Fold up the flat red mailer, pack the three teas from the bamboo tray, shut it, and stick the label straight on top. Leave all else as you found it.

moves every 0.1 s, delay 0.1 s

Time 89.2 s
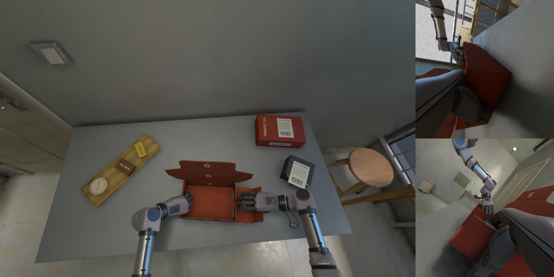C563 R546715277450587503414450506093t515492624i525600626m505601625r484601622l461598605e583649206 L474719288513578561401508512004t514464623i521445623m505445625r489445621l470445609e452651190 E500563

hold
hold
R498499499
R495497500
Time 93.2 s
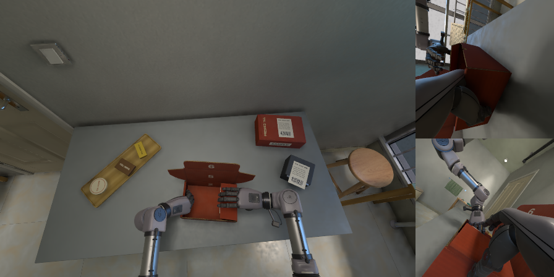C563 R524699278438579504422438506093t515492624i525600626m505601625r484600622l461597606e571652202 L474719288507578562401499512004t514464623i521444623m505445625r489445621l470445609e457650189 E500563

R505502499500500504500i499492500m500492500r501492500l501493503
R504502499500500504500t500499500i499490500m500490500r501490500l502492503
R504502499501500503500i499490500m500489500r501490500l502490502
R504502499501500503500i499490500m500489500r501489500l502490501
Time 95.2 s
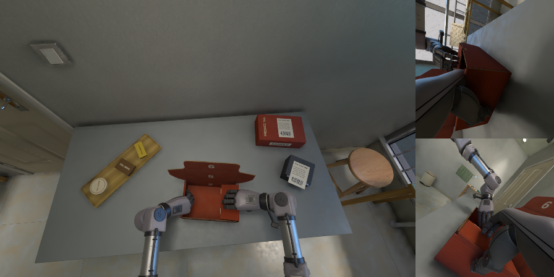C563 R527706278460591512409460503056t515507625i523577625m505578625r487575622l466575609e563653198 L474719288507578562401499512004t514464623i521444623m505445625r489445621l470445609e457650189 E500563

R500510500518500496500t500503499m500498500r500497500l501498500
R500510501519500497500t500503499i500497499m500498500l500498500
R501510502520501498500t500504499i500496499m500497500r500497500l501497500
R501510503520501498500t500506500i500494500m500495500r500495500l501495500
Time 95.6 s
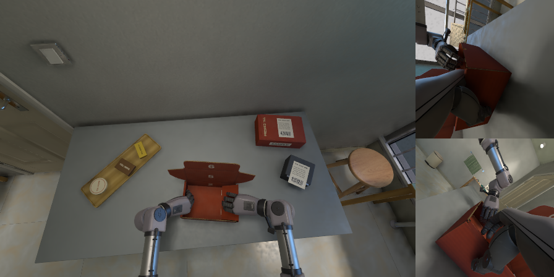C563 R526710280465586536407465493050t516509624i523574625m505575625r487572622l467572609e561652191 L474719288507578562401499512004t514464623i521444623m505445625r489445621l470445609e457650189 E500563

R502510503519500498500m500495500l501495500
R501508503517500499500t499506500i500494500m500495500r500495500l501496500
R501505502511500499500t499507499i500494499m500495500r500496500l501496500
Rt499509499i500493499m500495500r500496500l501496500
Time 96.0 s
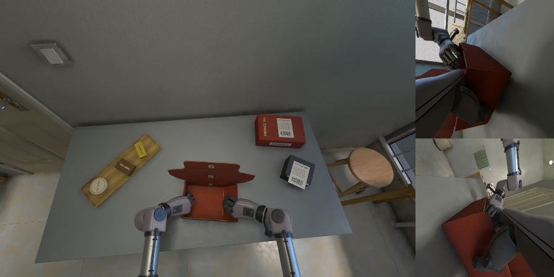C563 R527713282467576556406470486039t515514624i523570625m505568625r488565622l468566609e562651187 L474719288507578562401499512004t514464623i521444623m505445625r489445621l470445609e457650190 E500563

Rt499509499i500493499m500495500r500496500l501496500
Rt499506500i500495500m500497500r500497500
Rt499503500i500497500m500499500
Rt499502500i500498500m500501500l500499500
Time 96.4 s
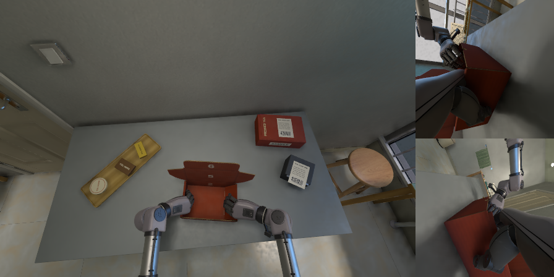C563 R527713282467576556406470486036t515515624i522567625m505564625r488562622l469563609e562651187 L474719288506579562401499512004t514464623i521444623m505445625r489445621l470445609e457650189 E500563

R500500501t500508499i500496499m500499500
R502501502501500500500t500516498i500492498m500497499
R503502502502500499500t500517498i499491498
R502502502502501499500t500519497i499488498m500494499r500496500l501497500
R501502502502501499500t500518496i499488497m500494499r500495500l501495500
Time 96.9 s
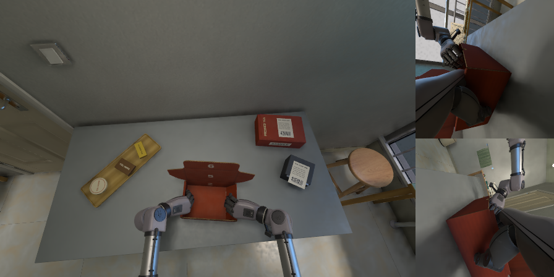C563 R528714282469575558405472486025t515521624i522563625m505561624r488561622l469562609e562651187 L474719288506579562401499512004t514464623i521445623m505445625r489445621l470445609e457650189 E500563

R502502502502500499500t501518496i499487497m500494499r500494500l501495500
R502502503502500498500t501520495i499487496m500494499r500495500l501496500
R502501503502501498500t502520495i499486496l501497500
R502501503502501498500t502516497i499488497m500494499r500497500l501497500
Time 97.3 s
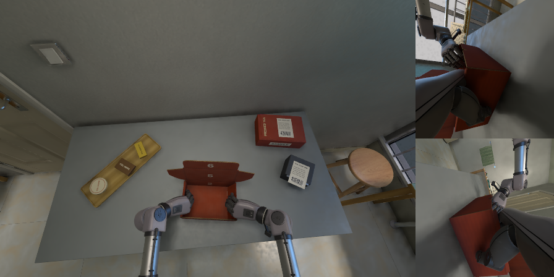C563 R529715283471574561404474486018t513525623i522560625m505557624r489555622l470556610e562651187 L474719288506579562401498511004t514464623i521444623m505445625r489446621l470445609e457650189 E500563

R503502502502502498500t502511498i499491498m500496499r500498499
R502502503501503497500t502506499i500494498m500498499r500497499
R501502502500504495500t502502500i500496499
R500503503500505493500t502500500i500497499
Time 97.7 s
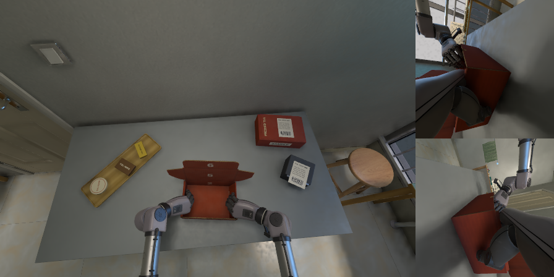C563 R529715284477574563403479489016t513526623i521558625m505557624r489554622l470554610e559650185 L474719288506579562401498511004t514464623i521444623m505445625r489446621l470445609e457650189 E500563

R500504503500506492500t502499500i500498499m500499500r500498499
R500506502499507492500t502498501i500499500
R501508502499506494500m500500501
R502509501499504496500t501499500r500501500
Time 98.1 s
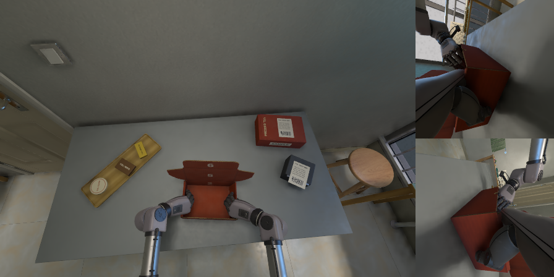C563 R529717285490575565401489497019t515523624i521559625m505557624r489553622l471554610e550650183 L474719288505579562401498511004t514464623i521444623m505445625r489446621l470445609e458650189 E500563

R503509500499502497500i500499500m500501501r500499500
R504509499499501498500t500499500r500499500
R504509499499501499500i500499500r500499500
R503509498t500506501i501506500m500508500r499513501l498509500
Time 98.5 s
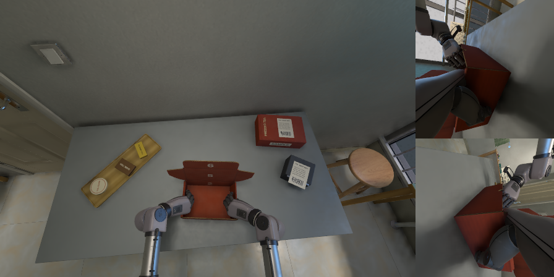C563 R529719285493576564400492500021t515523624i521559626m505558625r489555622l470554610e549649183 L474719288505579562401498511004t514464623i521444623m505445625r489446621l470445609e458650189 E500563

Rt500507500i501507500m500509500r499514501
Ri501507500m500507500r499511499
Ri500504499m500501500r500502499l499505500
R502500499500500500500t500504499r500498499 L502500499500500500500
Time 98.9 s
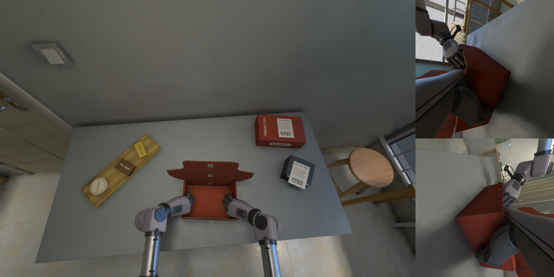C563 R527721281494577563400492500025t515527625i522567625m505566625r487567622l469563610e547651180 L472721284505579562401498510004t514464623i521444623m505445625r489446621l470445609e456652185 E500563

Ri500500499
Rt500504500i500498500 L501501499
Rt500505499i500497500
Ri500496500m500498499 L500501499
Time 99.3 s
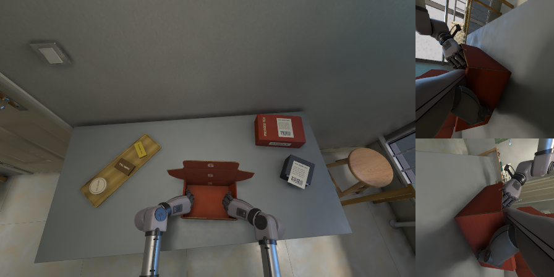C563 R529718285495578563400493501024t515527625i522568625m505565626r488565621l468565610e547649183 L474719288505579561401498511004t514463623i521444623m505445625r489445621l470445609e458650189 E500563

hold
Rt500506499i500496500m500499500
R499502499
R499505499501499501500i500496500
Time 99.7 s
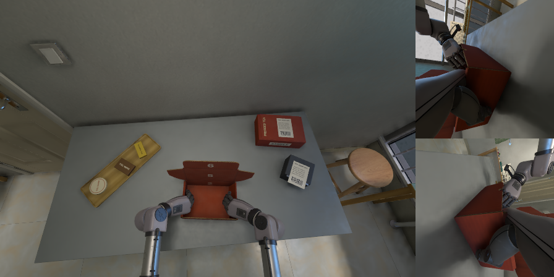C563 R529719285495578563400493501022t515527625i522566626m505564625r488565621l468565610e547649183 L474719288505579561401498511004t514463623i521444623m505445625r489445621l470445609e458650189 E500563

R499508500503498501500t500507499
hold
Rt501508498
Rt501509498
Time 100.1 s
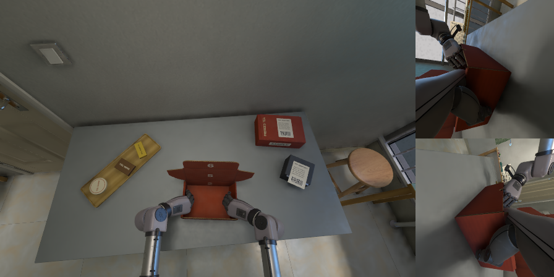C563 R528721281494577563400493500022t515527625i522564626m505564625r488565621l468565610e546651180 L473721283504579561401498510004t514463623i521444623m505445625r489445621l470445609e457652185 E500563

R499507499i500498499
Rt501506499i500497499m500498500r500499500l500498500
Rt501503500i500499500m500495500r500495500l501494500 L501505500503501499500
R500508499t501502500m500495500 L501508500505502498500
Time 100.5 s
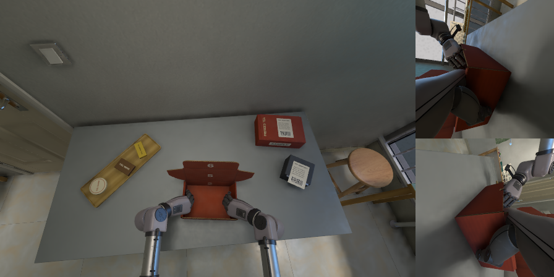C563 R529719285495578563400493501021t514527625i522563625m505562625r488564622l469563610e547649184 L474719288505579562401498511004t514463623i521444623m505445625r489446621l470445609e458650189 E500563

Rm500495500r500495500l501494500 L501509500
Rt501508498i500497499m500499499r500495500 L501509500
R501508499t502520494i499491497m500496497
Rt503531489i499486495m500493496 L501508500504503499500
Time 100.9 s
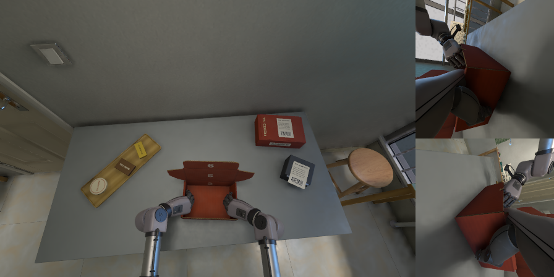C563 R528721281495578563400493500017t514528624i522561625m505559625r488557622l470557610e546651180 L473721283505579562401498510003t514464623i521444623m505445625r489446621l470445609e457652185 E500563

R501509499t504534487i499485495m500492497
Rr500496498
hold
R500508499
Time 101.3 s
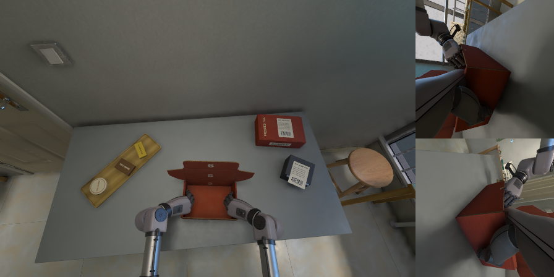C563 R530720285498578562400495503010t513531624i521556624m505556624r488555621l470557610e546649183 L474719288505579562401498511003t514464623i521444623m505445625r489446621l470445609e458650189 E500563

R500509499
hold
R500509499
R500510499
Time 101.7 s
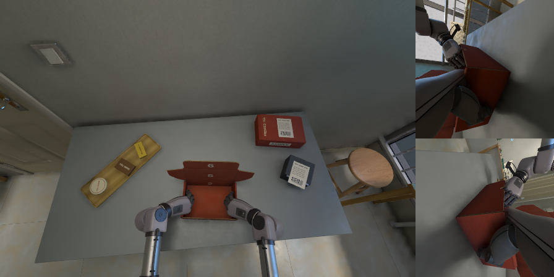C563 R530720285498579562400495504009t513531624i521556624m505556624r488555621l470557610e546649183 L474719288505579562401498511003t514464623i521444623m505445625r489446621l470445609e458650189 E500563

R500511499
R500512499
R499513499
R499514499
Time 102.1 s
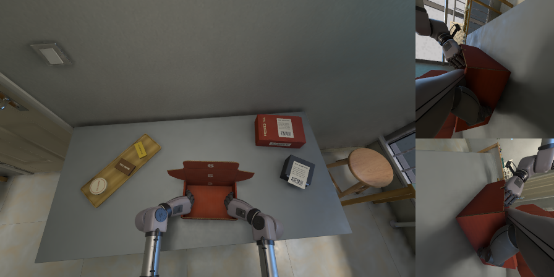C563 R528721281498579561400495504008t513531624i521554623m505555624r489555620l470557610e545651180 L473721283505579562401498510003t514464623i521444623m505445625r489446621l470445609e457652185 E500563

Rr500499500
hold
Ri500494497r500499500
hold
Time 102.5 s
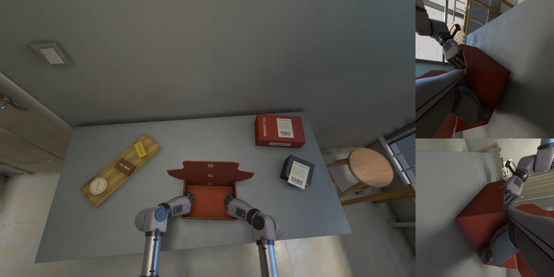C563 R528722281498579561400495504007t512531624i521552623m505554623r489554621l470557610e544651180 L473721283505579562401498510003t514464623i521444623m505445625r489446621l470445609e457652185 E500563

hold
R499512499505494502500r500499500
R500510499505494500500
R499509499505493500500r500498500
